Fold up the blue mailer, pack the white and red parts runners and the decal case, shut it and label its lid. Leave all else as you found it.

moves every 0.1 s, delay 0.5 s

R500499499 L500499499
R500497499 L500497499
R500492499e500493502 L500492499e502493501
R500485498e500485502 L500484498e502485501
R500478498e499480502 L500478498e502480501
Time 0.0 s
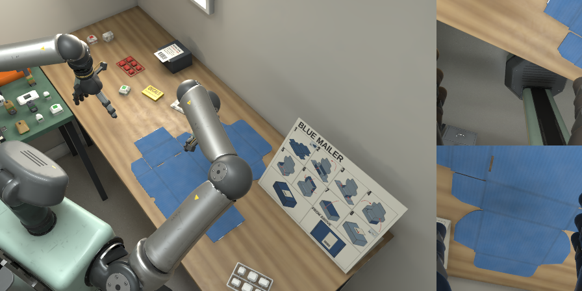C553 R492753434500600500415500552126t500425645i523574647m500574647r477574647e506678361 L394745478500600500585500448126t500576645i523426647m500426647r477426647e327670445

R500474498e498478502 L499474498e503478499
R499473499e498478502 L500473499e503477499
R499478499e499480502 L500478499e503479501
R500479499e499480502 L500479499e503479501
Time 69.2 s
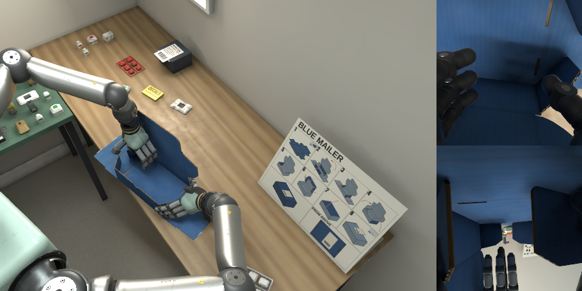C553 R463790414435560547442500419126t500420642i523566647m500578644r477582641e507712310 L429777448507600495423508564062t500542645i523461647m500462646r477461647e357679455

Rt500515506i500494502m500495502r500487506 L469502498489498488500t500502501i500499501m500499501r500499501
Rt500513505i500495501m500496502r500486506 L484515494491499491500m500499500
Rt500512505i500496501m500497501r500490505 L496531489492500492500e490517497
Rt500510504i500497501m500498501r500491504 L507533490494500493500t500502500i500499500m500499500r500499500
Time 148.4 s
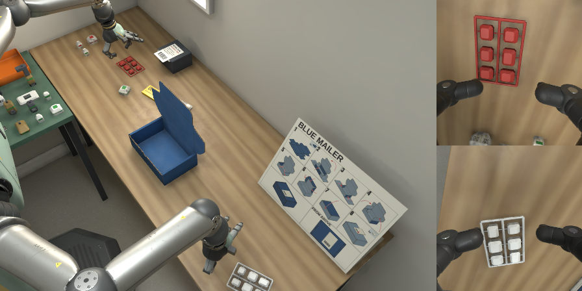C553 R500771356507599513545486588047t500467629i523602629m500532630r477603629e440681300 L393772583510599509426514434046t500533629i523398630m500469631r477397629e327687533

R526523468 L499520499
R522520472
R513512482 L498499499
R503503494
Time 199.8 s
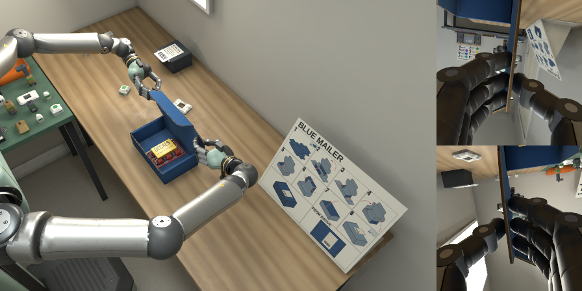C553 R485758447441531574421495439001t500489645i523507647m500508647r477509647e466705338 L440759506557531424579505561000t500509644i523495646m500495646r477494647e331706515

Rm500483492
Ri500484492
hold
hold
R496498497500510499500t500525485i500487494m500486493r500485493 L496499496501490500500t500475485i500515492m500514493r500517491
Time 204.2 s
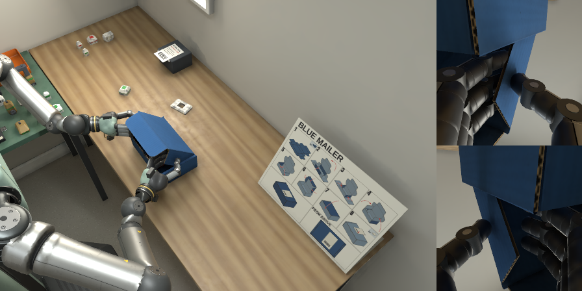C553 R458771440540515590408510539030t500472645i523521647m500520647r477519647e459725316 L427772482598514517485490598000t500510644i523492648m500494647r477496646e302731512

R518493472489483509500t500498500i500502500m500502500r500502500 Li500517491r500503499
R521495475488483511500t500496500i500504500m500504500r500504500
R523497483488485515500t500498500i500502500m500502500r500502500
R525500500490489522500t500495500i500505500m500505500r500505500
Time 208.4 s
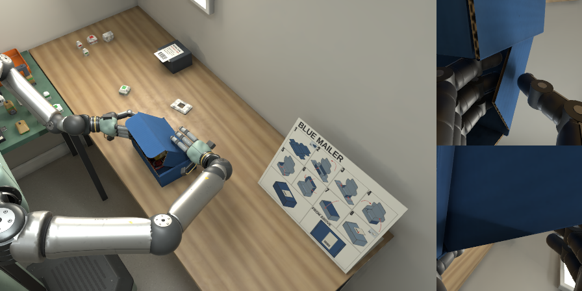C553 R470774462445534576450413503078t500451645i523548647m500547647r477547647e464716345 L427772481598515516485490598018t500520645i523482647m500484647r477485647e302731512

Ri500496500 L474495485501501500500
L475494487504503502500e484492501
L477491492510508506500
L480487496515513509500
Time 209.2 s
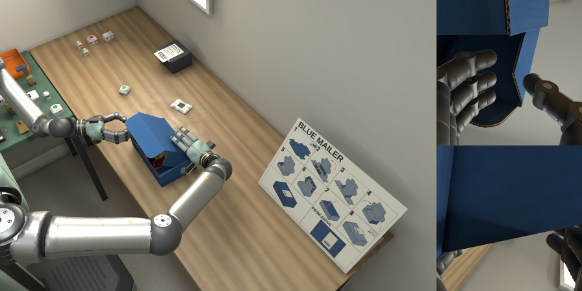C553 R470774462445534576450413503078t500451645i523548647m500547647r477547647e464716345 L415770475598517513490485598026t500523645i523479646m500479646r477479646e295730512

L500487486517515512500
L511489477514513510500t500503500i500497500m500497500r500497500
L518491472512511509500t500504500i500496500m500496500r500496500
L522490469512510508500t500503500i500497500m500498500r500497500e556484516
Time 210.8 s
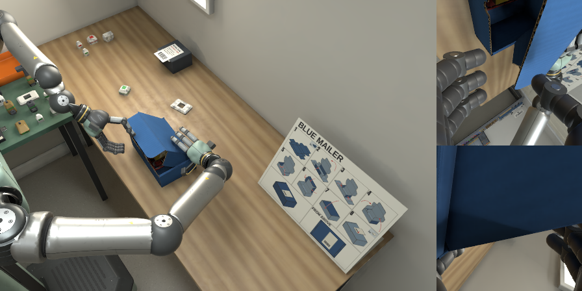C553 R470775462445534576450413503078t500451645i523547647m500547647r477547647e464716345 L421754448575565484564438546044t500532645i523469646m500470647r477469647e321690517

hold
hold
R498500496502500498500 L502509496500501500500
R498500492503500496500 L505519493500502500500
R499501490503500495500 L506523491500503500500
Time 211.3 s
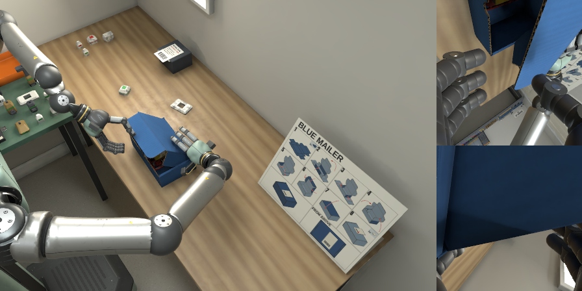C553 R470774462445534576450413503078t500451645i523547646m500547647r477547647e464716345 L421755448575565484564438546045t500532645i523469646m500469647r477469647e321690517

R498501491503500495500t500501500i500498500 L506522492
R497501494503499496500 L505524496
R498501497503498495500 L503525499e503519499
R497501499504498495500i500498500 L503526502e501517500
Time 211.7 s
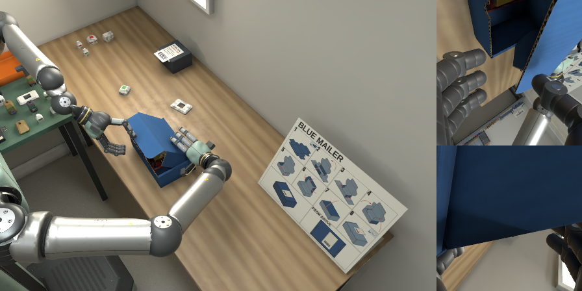C553 R469774461446534577449414502078t500451645i523547646m500547647r477547647e464716344 L422758447574565484564438545045t500532645i523469646m500469647r477469647e321691517

R497501499504498495500m500499500r500499500 L504525504e501517499
R497502499504498495500e501499502 L507524506e501516499
R497501499504497493500t500501500i500498500 L509521507t500501501e503513499
R495502499506495490500t500503500r500499500 L504515503t500502501e501510500
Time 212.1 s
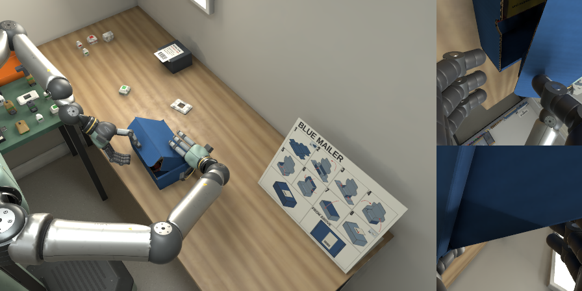C553 R469775459447534578443418498077t500452645i523547646m500547647r477547647e465715340 L424768445574565482565438544045t500532645i523469646m500469647r477469647e325700516

R494504498508494488500t500509500i500494500m500496500r500495500 L497511498t500503501e500507500
R495504497506496491500t500517499i500490500m500492500r500492500 Lt500504501
Rt500519497i500487499m500489499r500489499 Lt500505501
Rt500495500i500498501m500502500r500502500 Lt500506501
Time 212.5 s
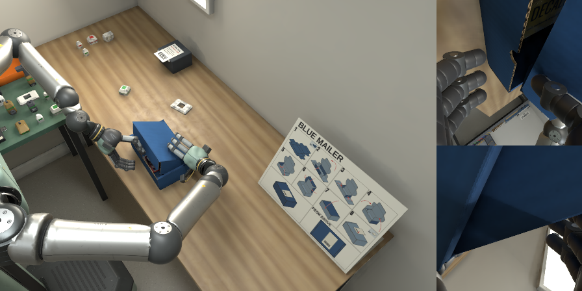C553 R468776459448534578437423492077t500452645i523547646m500546647r477546647e465715339 L427779446574565482565438544044t500531644i523469646m500469647r477469647e326707516

Ri500499500 L500498500
Rm500507500 Lt500507501
Ri500498500
Ri500497500 Lt500507501
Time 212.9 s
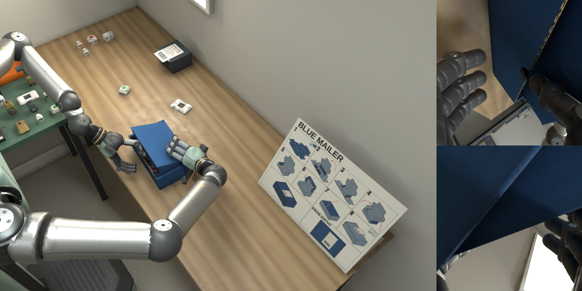C553 R467776459448534578429433481062t500462645i523546646m500542647r477541647e465713340 L426783446574565482565438544042t500530645i523469646m500469647r477469647e326710515

R495503497501499498500t500499500i500496500 L496490496498500505500t500508501
R491504495503499496500i500495500 L487477490494499516500
R489504494504499494500i500497500m500499500 L484470491494498520500
R492504495504498493500 L493472502498497513500t500506500
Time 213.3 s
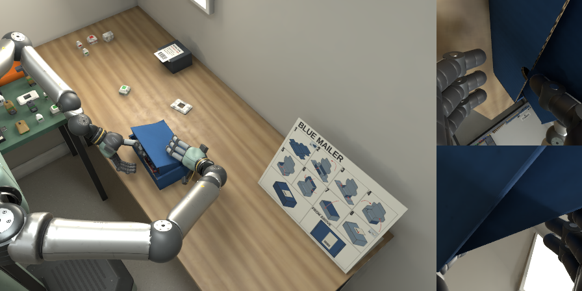C553 R467776459448534578429432482071t500456645i523547647m500544647r477544647e465714340 L426783446574565482565439544043t500530645i523469646m500469647r477469647e326710515

R497504497504497493500i500497500 L506480511499499506500t500503500
R497505498502498495500 L516494517t500502500
Ri500495500 L516507514500500501500t500497500e507501498
L508515506t500496499
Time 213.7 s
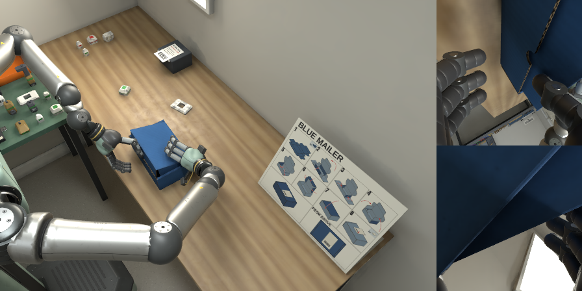C553 R465777458448534579427435479073t500454645i523545646m500545647r477544647e465714338 L423777444564574478573451548047t500534645i523469646m500469647r477469647e329704515

Ri500494501 L501518500
Ri500493501 L497520499
L497517499t500498500
Ri500495500 L497513499
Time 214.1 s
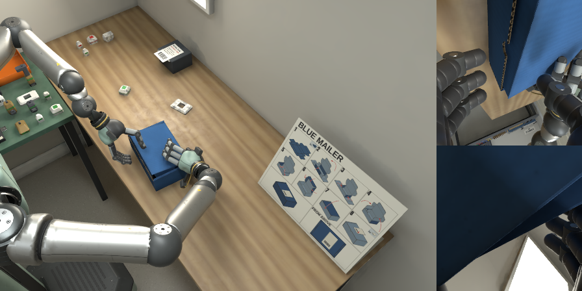C553 R464778457449534579423442475072t500454645i523547646m500544647r477544647e465713337 L426772449558579478576458549050t500537645i523469646m500469647r477469647e332695514

Ri500501500 L498507499t500497500
hold
Ri500503500 L499501500t500496500
hold
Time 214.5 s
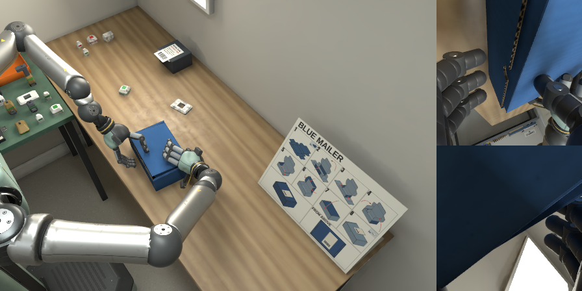C553 R463779457449534579423442475072t500454645i523543647m500544647r477544647e465713337 L427780449558579479576458549047t500535645i523469646m500469647r477469647e334699514

Lt500496500
Lt500496500
Lt500496500
R500499501 Lt500495500
hold
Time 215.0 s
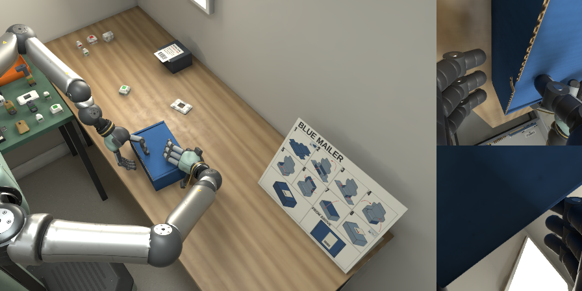C553 R464779457449534579422442475073t500454645i523542647m500544647r477544647e465713337 L427783449558579479576457549047t500534645i523469646m500469647r477469647e334702514

hold
Lt500495499
hold
R500499499 L498501499
R511491491 L495493499500502501500
R524480481 L490482500500504501500t500495499
R527474471 L487471509499504500500t500499500
R523474464t500501500m500499500r500499500 L484467519t500502500e471479506
R519475463500499499500 L486472527496497500500t500503500
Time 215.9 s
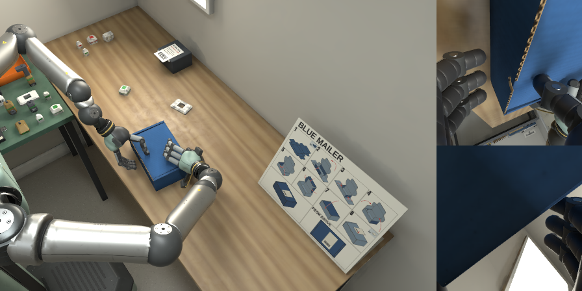C553 R464779457449534579422442475073t500454645i523543647m500544647r477544647e465714337 L427783449558578479576457549046t500533645i523469646m500469647r477469647e334702514

R517476465i500499500 L489480532491492500500t500502500i500501500m500501500r500501500
R511479473497497494500t500504500i500497500m500496500r500496500 L492489538485486499500
R503483483493494488500t500506500m500497500r500497500 L495495543481482499500
R495486493489492482500t500501500i500500499m500499500r500499500 L496497547479479498500t500498500m500501500r500501500
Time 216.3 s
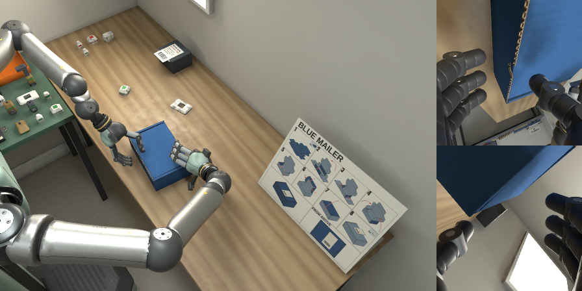C553 R472772450449534579422442475072t500454645i523543647m500544647r477544647e465709331 L424776451557579476578458546042t500529645i523469646m500469647r477469647e329697515

R489490500487491478500t500502500i500497500m500498500r500498500e501475510 L495497545478479498500t500499500e466510498
R488490502486490476500t500504500i500494500m500494500r500494500e498461520 L495497544478479499500t500498500i500501500m500501500r500501500
R488492501486490476500t500508500i500491500m500491500r500491500e496454525 L497497543479479499500t500494499i500503499m500503499r500503499
R489490502486490475500t500511500i500489500m500489500r500489500e495462525 L496498544479479498500t500499500i500502500m500501500r500501500
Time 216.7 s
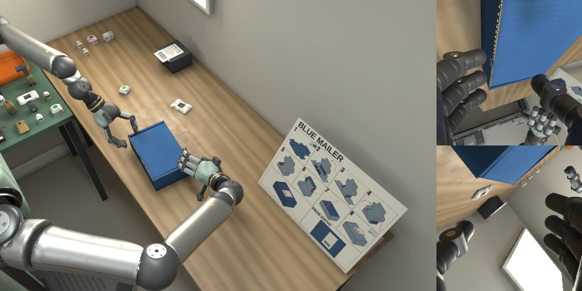C553 R479763435449537578420445475071t500455645i523542647m500543647r477543647e465702321 L420767464560575473572464560044t500531645i523469646m500470647r477470647e312695518

R487493501485490476500t500512500i500488500m500488500r500488500e495471526 L496498544478478498500t500496500i500502500m500502500r500502500
R487491502486490476500t500512500i500488500m500488500r500488500e492468530 L496496544478479498500t500501501i500499501m500500501r500500501
R487491502486490476500t500512500i500488500m500488500r500488500e492474531 L496497543478479499500t500499500i500500501
R487492502486490476500t500513500i500488500m500488500r500488500 L496498543478479499500t500501500i500501500m500501500r500501500
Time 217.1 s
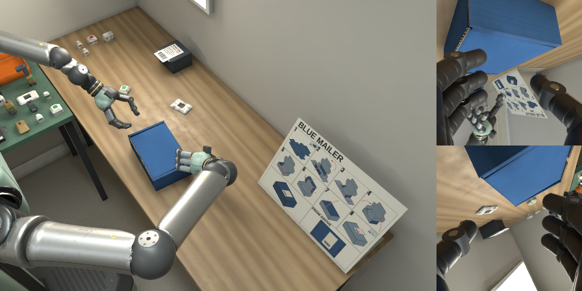C553 R476759433456565562410466472064t500458645i523539647m500540647r477540647e464686324 L419766484570565471547488587042t500531645i523470646m500470647r477470647e296700518

R487493502487491477500t500513500i500488500m500488500r500488500 L497496542479479498500
R491495501491494484500t500511500i500494500m500494500r500494500 L497496543479478499500i500502500m500502500r500502500
R496498499496498494500t500506500i500495500m500494500r500494500 L497497541479479499500t500499500
Rt500504498i500497499m500497499r500497499 L498496541479479498500m500501500r500501500
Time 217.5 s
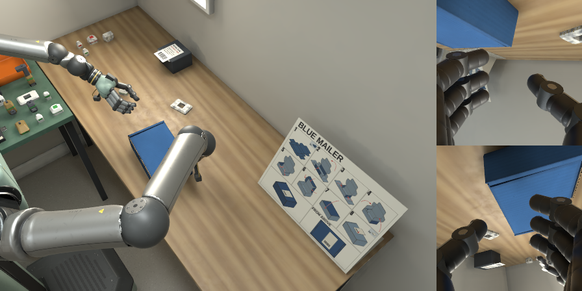C553 R472756433477588541407493463040t500470645i523526647m500527647r477527647e462671334 L418765504580555475517518597037t500527645i523472646m500472646r477472646e287703516

R501500498500500500500t500510496i500493498m500493498r500493498 L498496541478479499500t500493499i500503499m500503499r500503499
R500499499t500501500i500499500m500499500r500499500 L497497541479479499500t500499500i500502500m500501500r500502500
Rt500506498i500497499m500497499r500497499 L497496543478478499500t500496499i500503499m500503499r500503499
Rt500497502i500502501m500501501r500502501 L497496541478479499500t500501500i500501500m500501500r500501500
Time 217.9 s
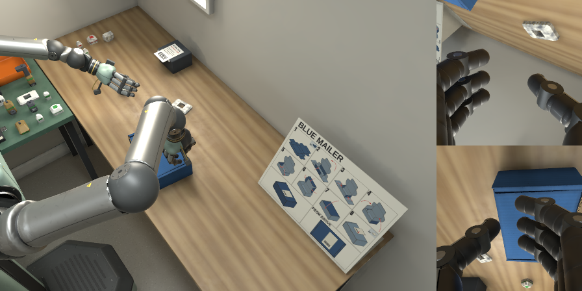C553 R468753434502597523414514451014t500483645i523514647m500514647r477514647e457660346 L417764523587547486487549586037t500528645i523472647m500473647r477473647e283705515

L498495541479479499500
L498496542479478499500t500499500e514500504
Rm500501500 L498496541479478499500t500501501
L498495539479479499500t500499500
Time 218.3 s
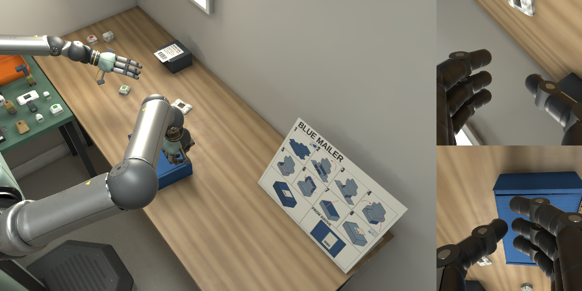C553 R468753434503598522414514451002t500490643i523509646m500510646r477509646e457660346 L416763543590543499465574558032t500525644i523475646m500475646r477475646e283707515

L498496537481481499500t500492498i500504499m500504499r500504499
L499496524488487499500t500485495i500508498m500508498r500508498
L499497508t500501501i500500501m500500501r500500501
Li500499501m500498501r500498501
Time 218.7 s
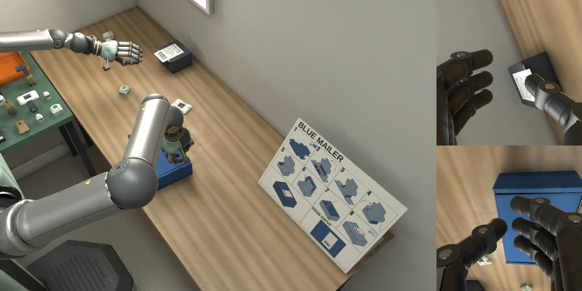C553 R468753434503598522414514451005t500488645i523510647m500510647r477511647e457660347 L415762562588545514453587517031t500525644i523475646m500476646r477476646e287708515

L499498498500500500500
hold
hold
hold
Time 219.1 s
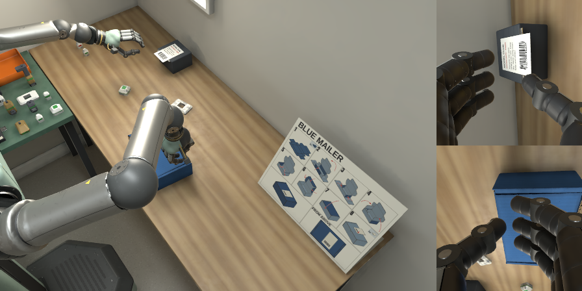C553 R468753434503598522414514451006t500488645i523511647m500511646r477511647e457660347 L415760578584549525455587481023t500520643i523478646m500479646r477479646e293708517

hold
R499500498 L501498498
hold
R500500498
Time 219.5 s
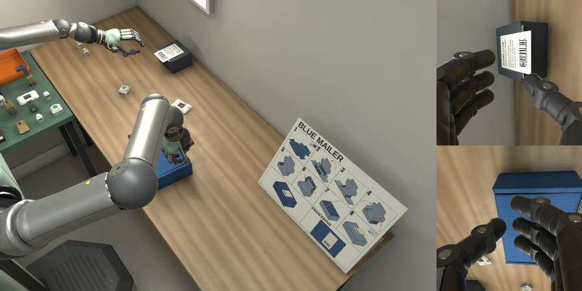C553 R468753434503598522414514451006t500488645i523511647m500511646r477511647e457660346 L414760578584549525455587480029t500524645i523478646m500477646r477477646e293708517

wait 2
L506512500502500498500
L513527502505500495500
L517534502506501493500
L517533502505501493500
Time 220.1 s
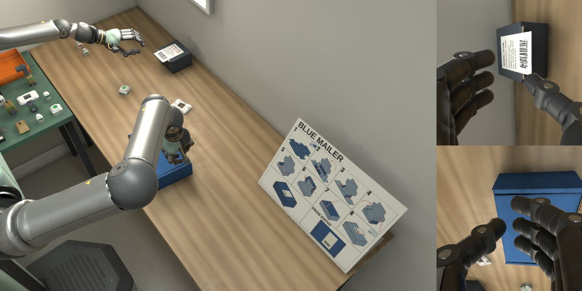C553 R468754434503598522414514451006t500488645i523511647m500511646r477511647e457660346 L415760578584549525455587480029t500524645i523478646m500477647r477477646e293708517

L515528503505500494500e525522497
L515524503504500495500
L515514506
L514506508501499499500
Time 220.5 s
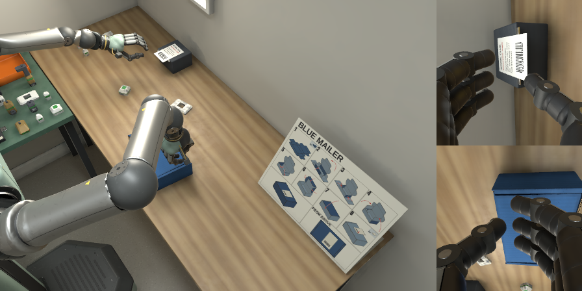C553 R468754434503598522414514451006t500488645i523511647m500511646r477511647e457660346 L419768579586544527459590484030t500524645i523478646m500477647r477477646e296712517

L514501510
L513501509
L508499505
hold
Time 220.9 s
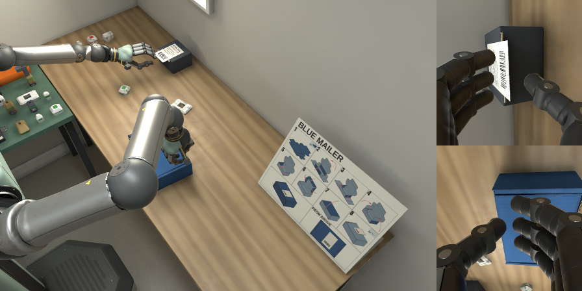C553 R468754434503598522414514451006t500488645i523511647m500511646r477511647e457660346 L426780581589535528466594489030t500524645i523478646m500477647r477477646e306721515

hold
Lt500498500i500501500m500502500r500501500
Lt500495500i500505500m500505500r500505500
hold
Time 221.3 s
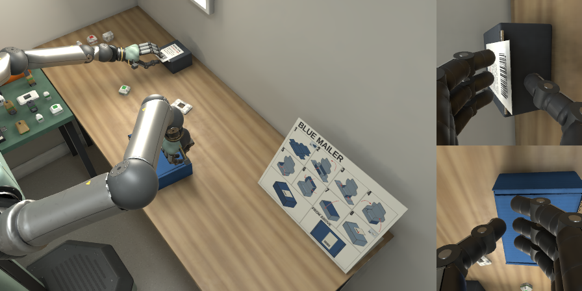C553 R468754434503598522414514451006t500488645i523511647m500511646r477511647e457660346 L432781585589534528467594490030t500524645i523478646m500477647r477477646e316725514

Lt500495500i500505500m500505500r500505500
Lt500495500i500505500m500505500r500505500
Lt500495500i500505500m500505500r500505500
Lt500495500i500505500m500505500r500505500
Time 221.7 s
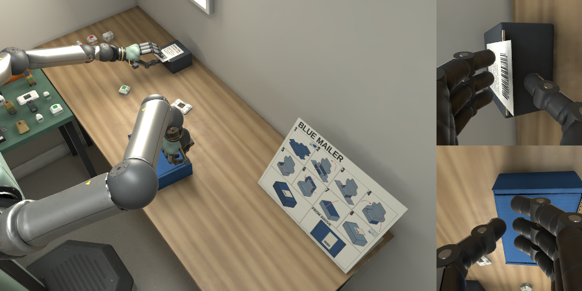C553 R468754434503598522414514451006t500488645i523511647m500511646r477511647e457660346 L432781585589534529467594490028t500524645i523478646m500478646r477477646e317725514

Lt500495500i500505500m500505500r500505500
Lt500495500i500505500m500505500r500505500
Lt500495500i500505500m500505500r500505500
Lt500495500i500505500m500505500r500505500
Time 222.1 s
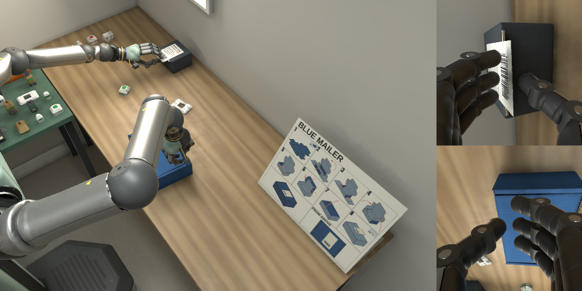C553 R468754434503598522414514451006t500488645i523511647m500511646r477511647e457660346 L432781586589535529467594490017t500518645i523484647m500483647r477483647e317725514

Lt500495500i500505500m500505500r500505500
Lt500495500i500505500m500505500r500505500
L497494497t500496498i500502499m500502499r500501499
L495490495t500492496i500503498m500503498r500503498
